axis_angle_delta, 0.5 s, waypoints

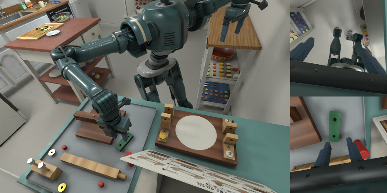R 330 -508 93, 0 1 -100, 83 56 0, 37. L 313 163 286, 0 0 -100, 0 -100 0, 110. Base. Camera 663 -563 613, -61 36 -70, 59 80 -10

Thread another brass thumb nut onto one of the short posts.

right position: -5.5 -8.4 -0.5; rotation: -0.04 -0.03 1.00 21.4
left position: 0.0 0.0 0.0
base: 0.0 0.0 0.0
